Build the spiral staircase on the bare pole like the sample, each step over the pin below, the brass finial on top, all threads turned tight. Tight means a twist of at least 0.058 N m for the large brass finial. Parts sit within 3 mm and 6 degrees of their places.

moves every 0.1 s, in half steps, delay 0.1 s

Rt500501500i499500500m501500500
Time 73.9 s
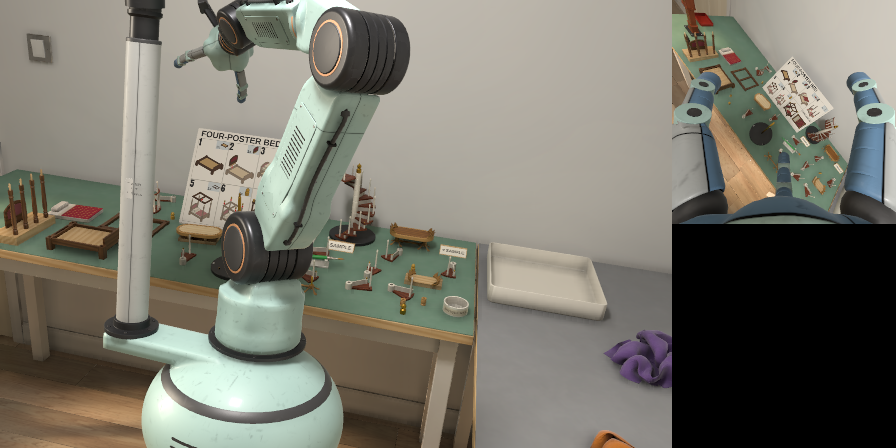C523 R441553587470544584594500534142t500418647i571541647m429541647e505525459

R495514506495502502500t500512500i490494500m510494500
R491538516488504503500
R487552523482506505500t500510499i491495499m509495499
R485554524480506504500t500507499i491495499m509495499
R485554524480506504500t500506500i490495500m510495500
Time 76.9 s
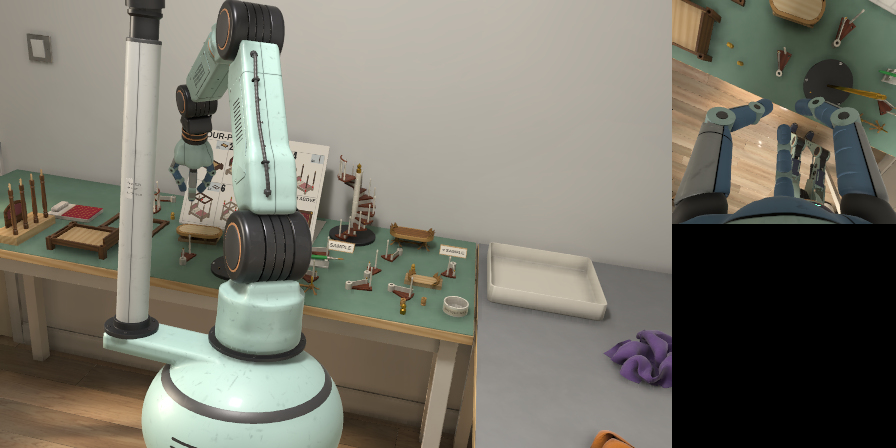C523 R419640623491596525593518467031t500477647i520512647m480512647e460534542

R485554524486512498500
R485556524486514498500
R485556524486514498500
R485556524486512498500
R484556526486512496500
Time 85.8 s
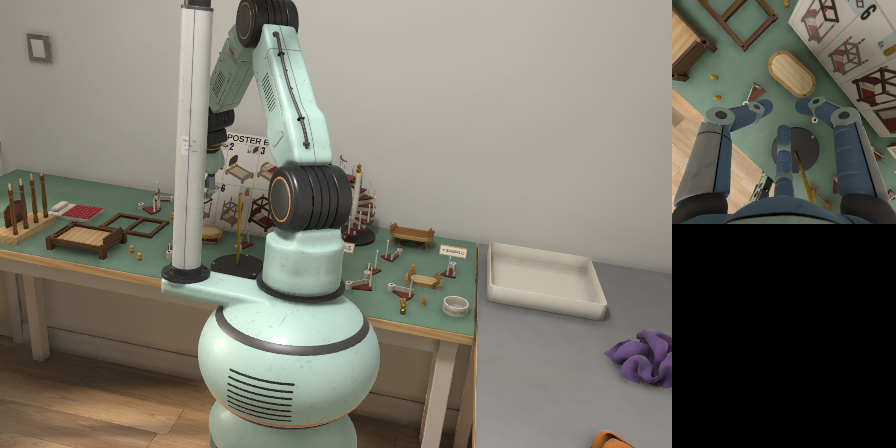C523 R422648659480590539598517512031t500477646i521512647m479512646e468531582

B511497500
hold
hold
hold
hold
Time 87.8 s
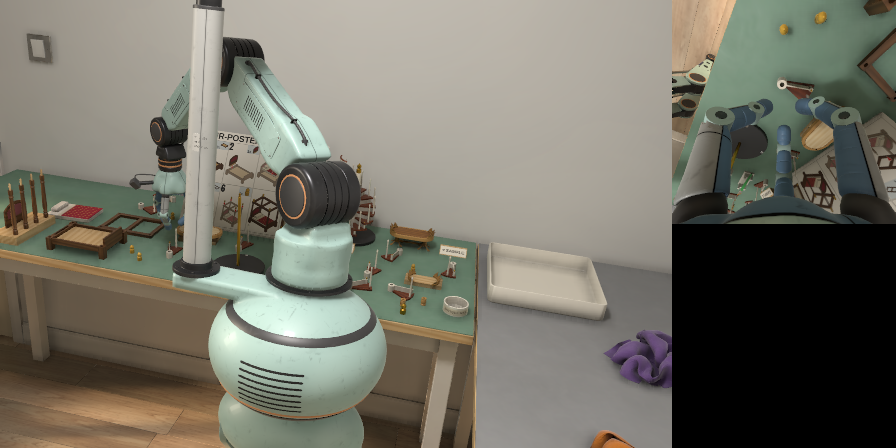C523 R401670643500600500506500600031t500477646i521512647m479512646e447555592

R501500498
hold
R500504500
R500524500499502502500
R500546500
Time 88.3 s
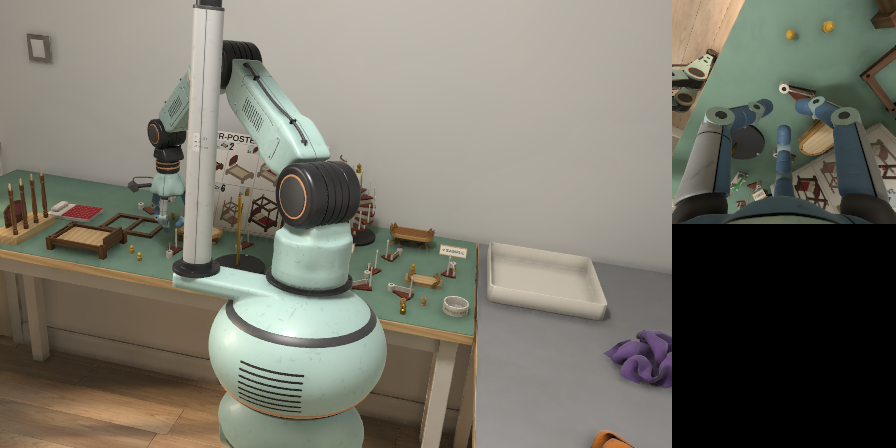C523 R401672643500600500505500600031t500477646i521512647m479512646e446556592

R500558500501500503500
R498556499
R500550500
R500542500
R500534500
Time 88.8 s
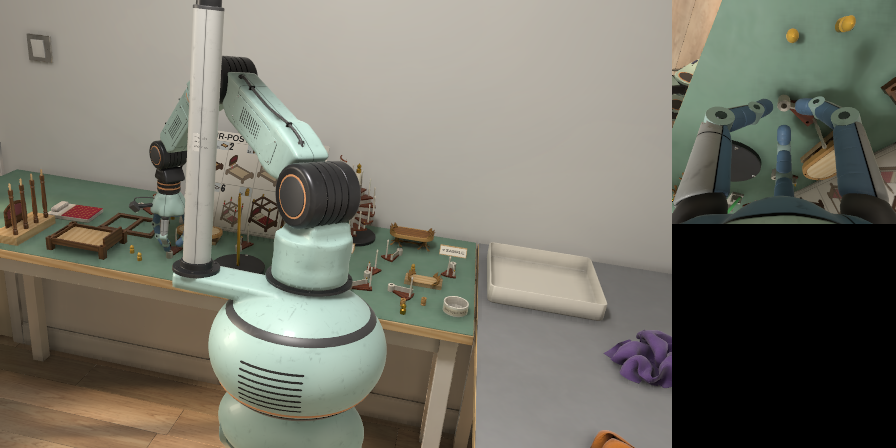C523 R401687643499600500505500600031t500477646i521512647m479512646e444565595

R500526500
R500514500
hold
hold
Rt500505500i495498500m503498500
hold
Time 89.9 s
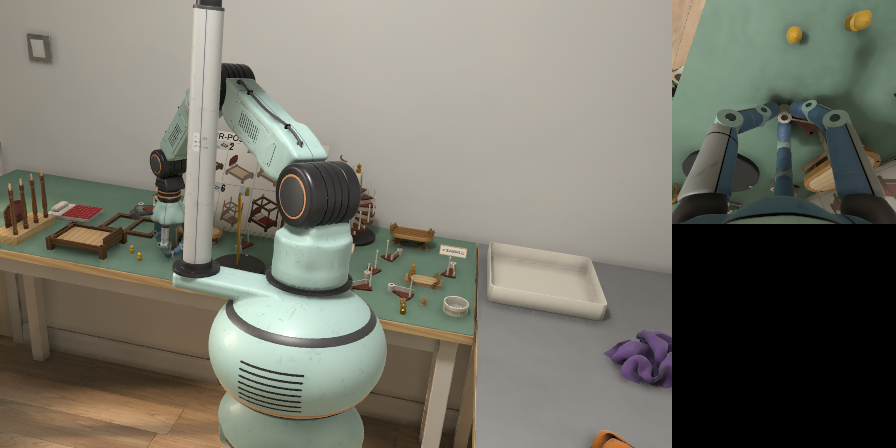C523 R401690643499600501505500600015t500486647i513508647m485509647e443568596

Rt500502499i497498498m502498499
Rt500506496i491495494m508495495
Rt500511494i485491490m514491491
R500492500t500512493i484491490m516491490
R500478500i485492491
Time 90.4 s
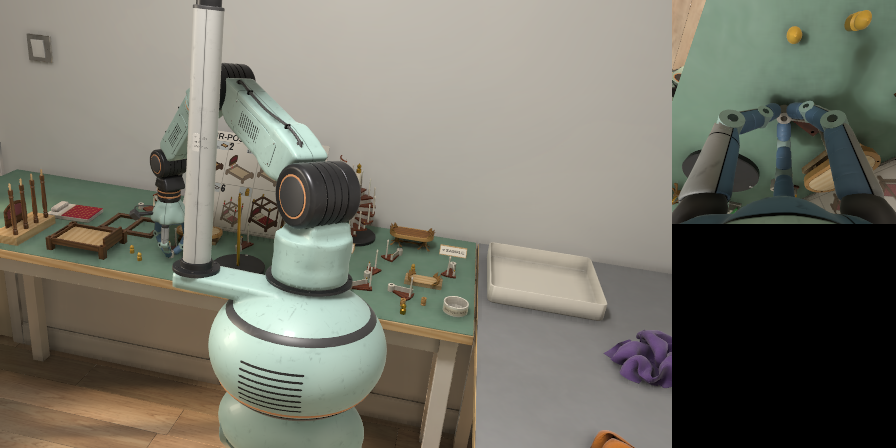C523 R401690643499600500505500600011t500488646i511506646m486508646e444567596

R500458500t500511494m515491491
R500438500
R500424500
R500422500
R500438500
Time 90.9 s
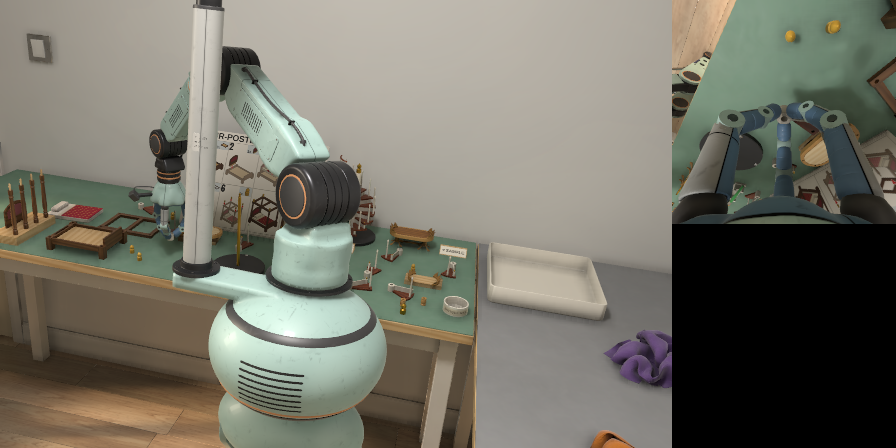C523 R400673643498600501505499600011t500488645i511506646m486508646e447556592

R500472500
Ri484493491
R499500502
hold
R509488504500480500500
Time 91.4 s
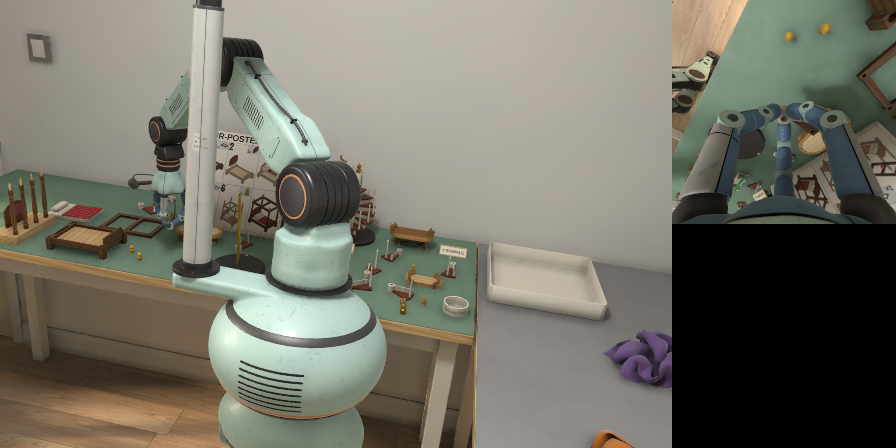C523 R400669643499600500505500600011t500488645i511506646m486508646e447554591

R527468514500446500500
R540452518500420500500
R546450514500412500500
R548452511500414500500
R552448506500412500500
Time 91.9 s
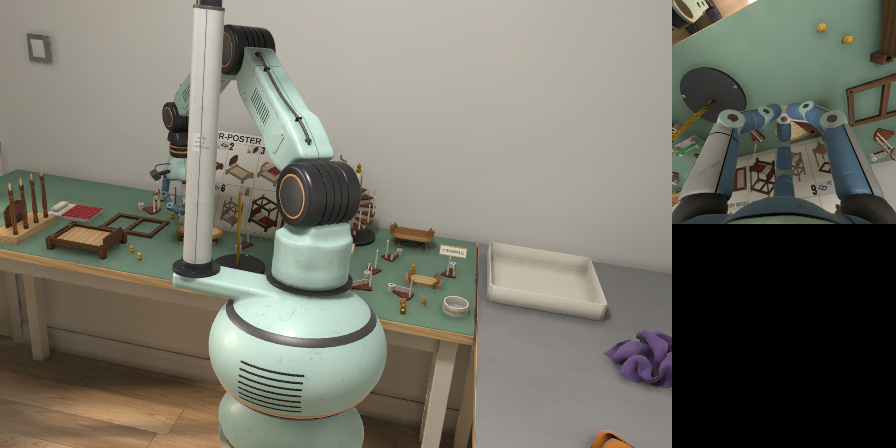C523 R411658646498600500441499581011t500488645i511506646m486508646e455545590

R555448501500412500500
R557450495500412500500i484494491
R561450490500412500500
R564450485500412500500
R568450480502412501500
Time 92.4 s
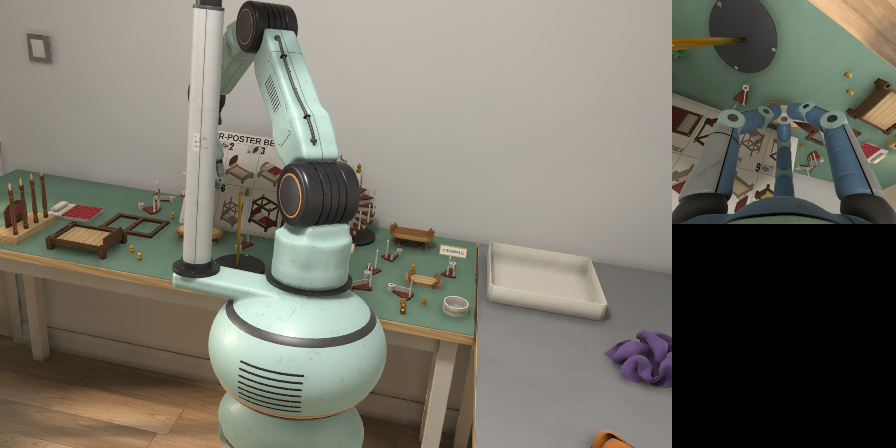C523 R427644644498600500401498511011t500488645i511506646m486508646e467532584

R572448476502410501500
R573450469500414500500
R577450465500412500500
R559462472500430500500
R528482486501468498500
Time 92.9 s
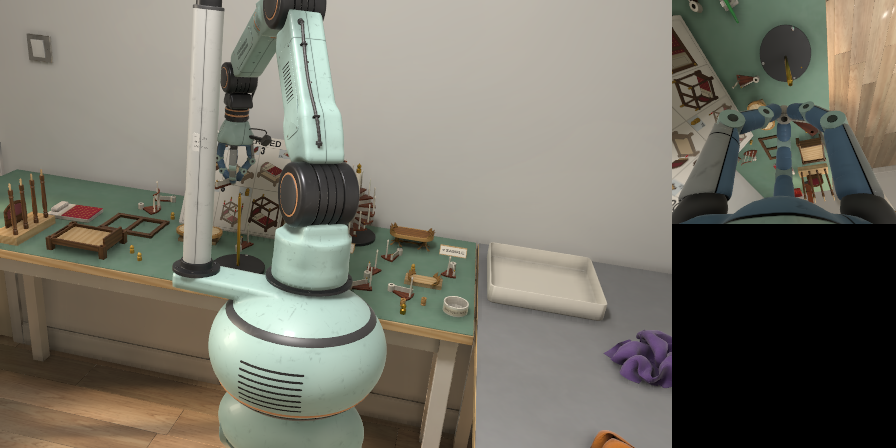C523 R446630636497600500422497438011t500488645i510506646m486508646e480519572

R505496498499492497500
hold
hold
R504514491500496500500
R508526482499494502500
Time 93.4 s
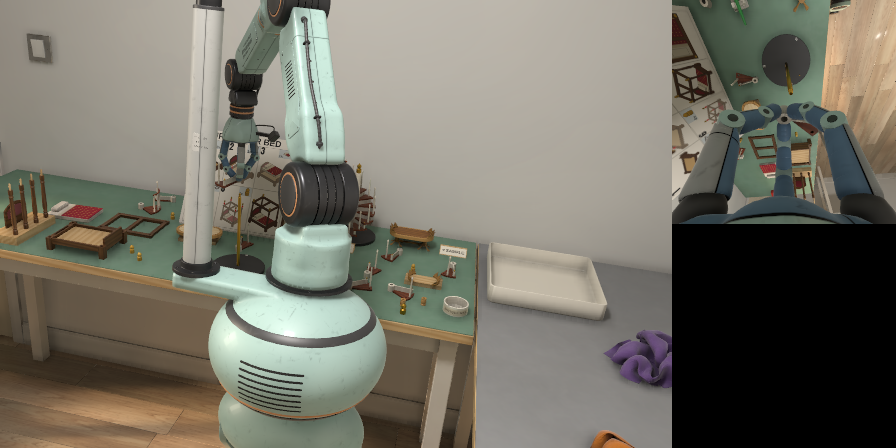C523 R447631635498600499425498434011t500488645i510506646m486508646e480519572

R507528484497494501500
R504524491
R502522496
R501518498
R500516500t499510495i484494491m516491490
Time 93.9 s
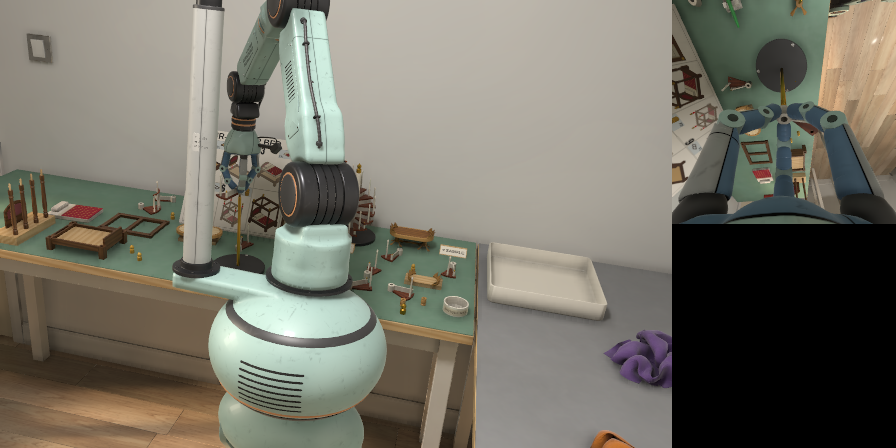C523 R448638633498600498427497432011t500488645i510506646m486508646e480520574

R500518500
R500520500
R499522502
R499528502498500505500
R499534502491500511500
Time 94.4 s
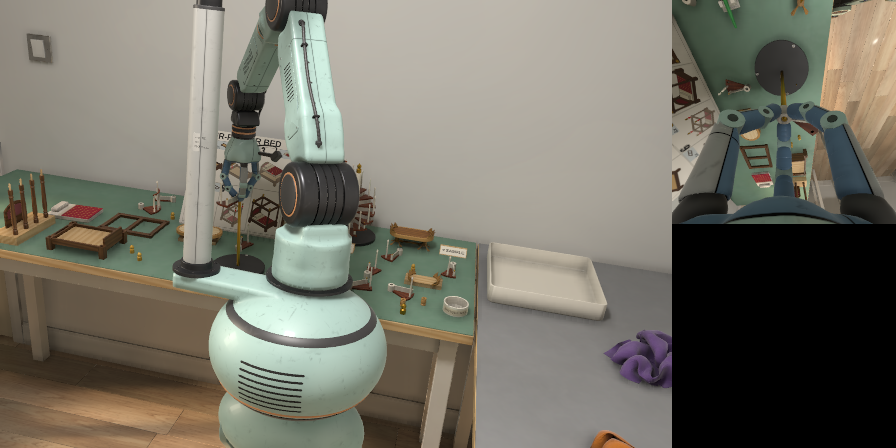C523 R449643633496600497427495432011t500488645i511506646m486508645e479522577

R500538504483500519500
R502542505476500524500
R502542505474500528500
R502544505474500528500
R500548504475500526500
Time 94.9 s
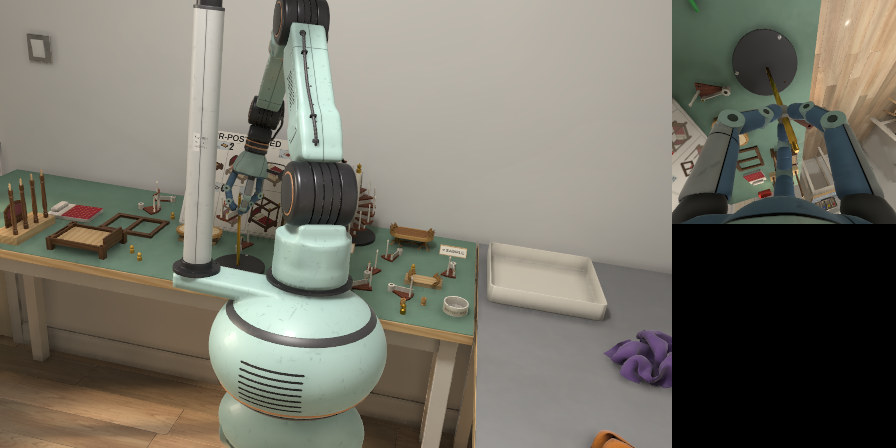C523 R449654633476594477431467436011t500489645i511507646m486509646e482533590

R500552504479500521500
R498558504488500512500
R497564501496500505500t499507497i483493490
R496566500
R496564500
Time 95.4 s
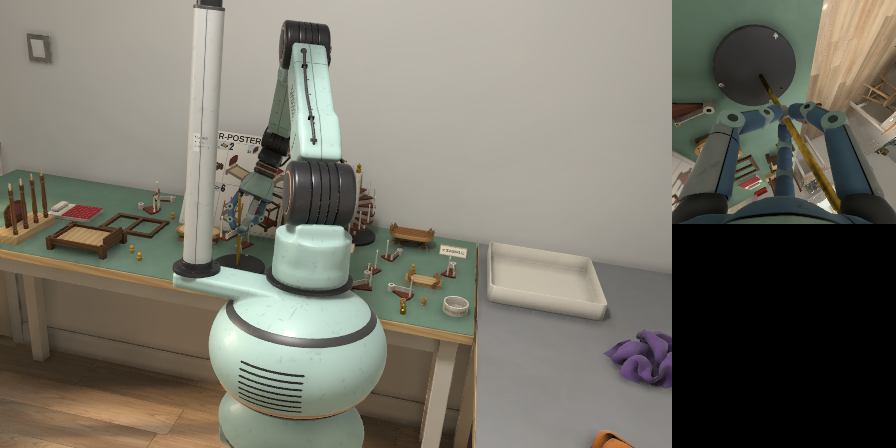C523 R449670633467589468435454440012t500489644i511508646m486509646e483546601

R497562501t499507497m517489489
R497560501
R496558500
R496550500
R496530500
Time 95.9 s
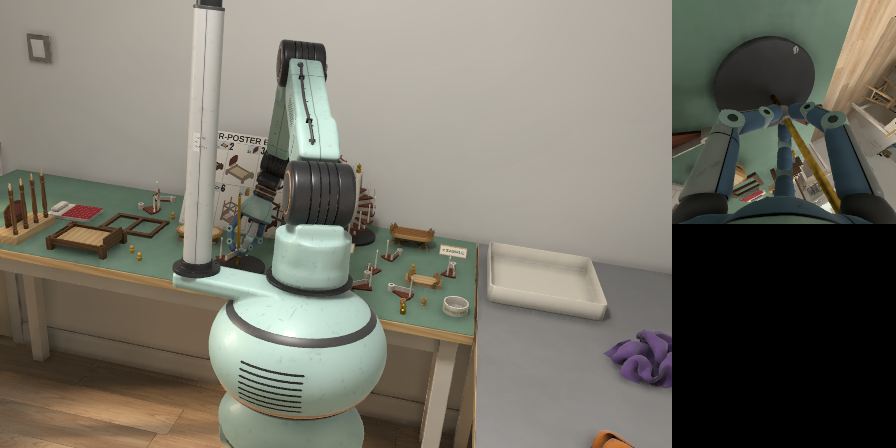C523 R450684633467589468435454440011t500489644i511508646m486510646e482556607

hold
hold
hold
R496510500499502502500t499504499i486494492m514491492
R496518500499504502500t499502500i488495494m512492493
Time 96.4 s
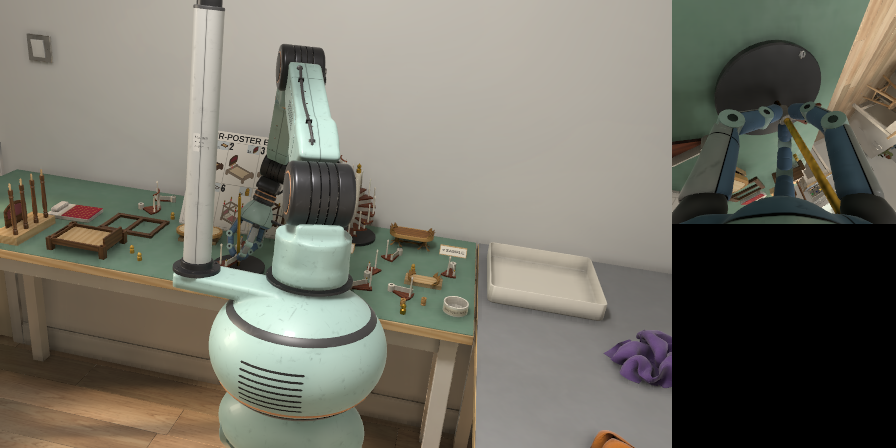C523 R450686633467589468435454440012t500489644i511508646m486510646e482557608

R496518500500504500500t499501501i489496495m511493495
R496514500500502500500i490497495m509493495
R497512501t500502500i491498496m509494496
R497510501i492498496m508495496
Rt500501499
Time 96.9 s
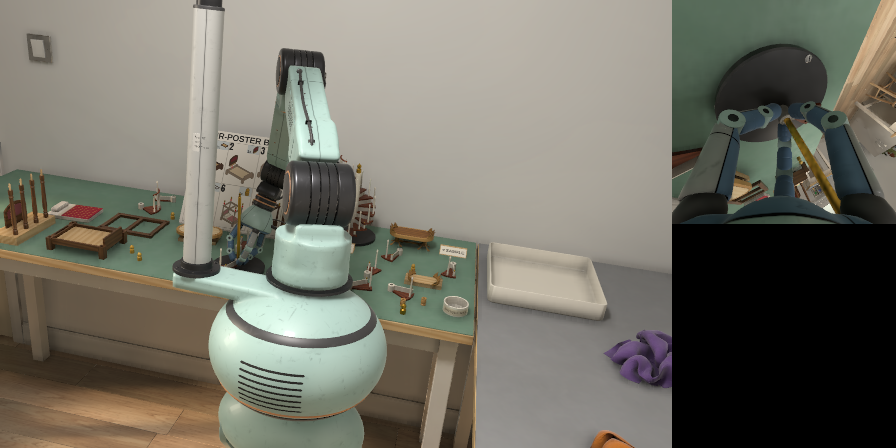C523 R450689634466589469433454441013t500488646i512508647m486510646e482559609

R496506500m507494496
Ri492497496
Rt500500501i493497497
Ri495498498m505496498
Rt500500501i498499499m502499499
Rt500499500i501501500m499501500
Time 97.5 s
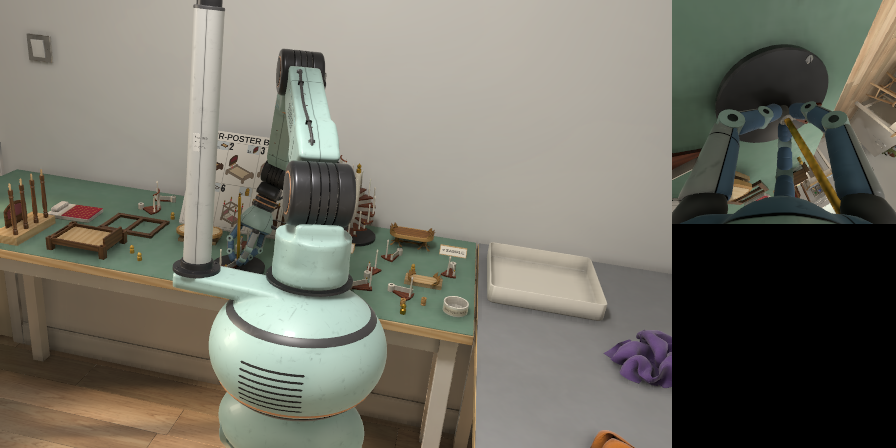C523 R450689634466589469433454441014t500489645i512509647m485510647e482560609

Rt500496500i502502500m497501500
Ri502501500
Rm498501500
Rt500496502m501500500
Rt500495502
R497500501
R497488501t500494503
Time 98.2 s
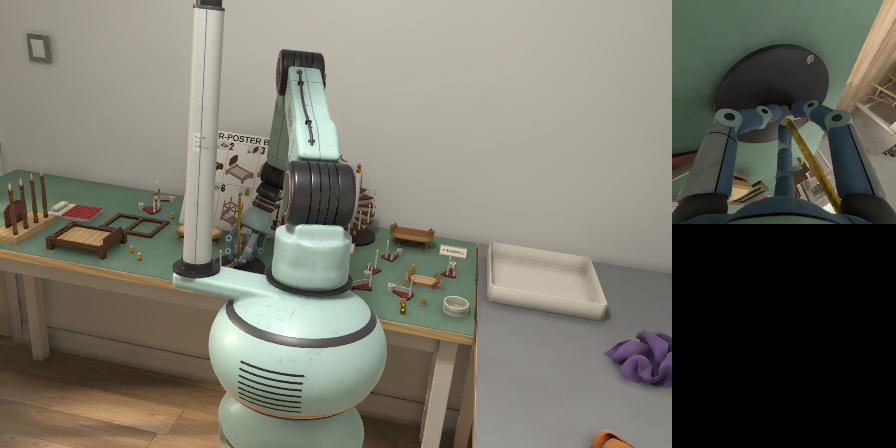C523 R449689634466589469433454441018t500488643i515510647m483511647e482560609

R501474503t500492503i502501500m499500500
R506458505t500496501
R511450509t500496500i505502500m496501500
R516442514t500497500
R525442518501502498500
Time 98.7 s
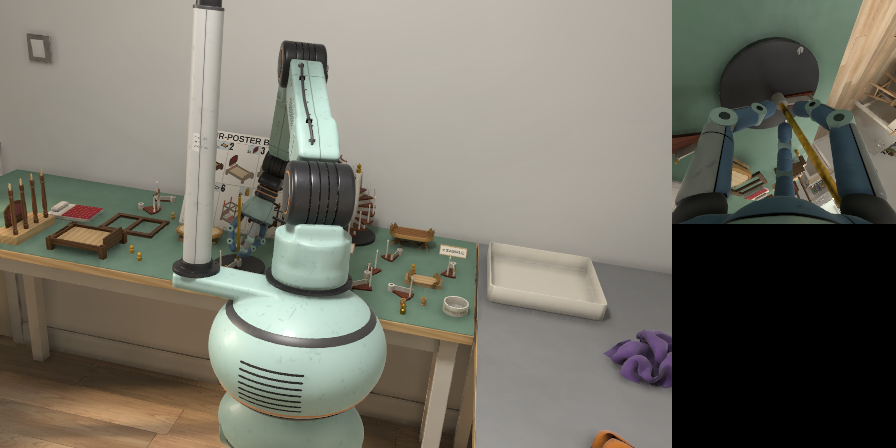C523 R451679635466589469433454441026t500479646i518511647m482511647e484552605

R556458517508514488500
R589478512514528478500t500499501
R605486510519534473500
R605486510519536473500t500499500
R602486511518536475500
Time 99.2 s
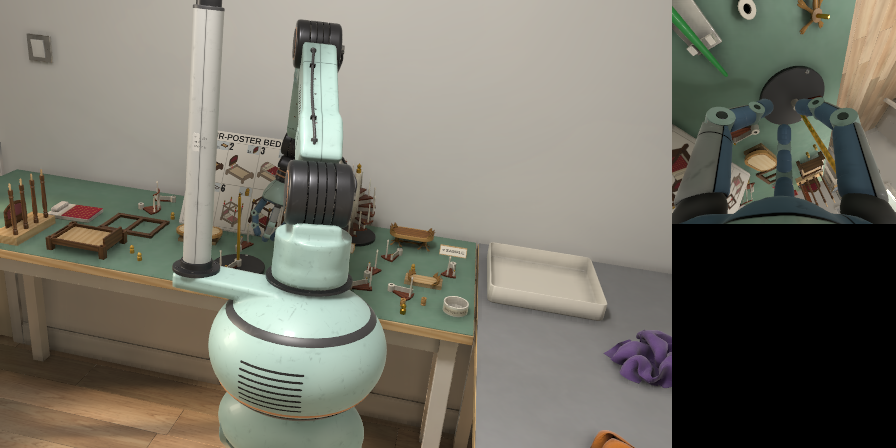C523 R472671639476596486416472453031t500477647i520512647m480512647e494539597

R606486513519536478500
R607488511520536480500
R605488510518536484500
R604488512517536486500
R604488512517536488500
